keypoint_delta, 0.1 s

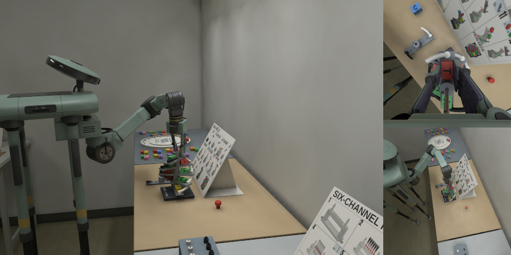R -67 422 1538, 5 99 14, 92 1 -40, 25. Base. Camera 1478, 0 20 98, 100 2 0

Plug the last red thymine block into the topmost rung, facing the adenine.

R500500500490500504510500496 B500500500
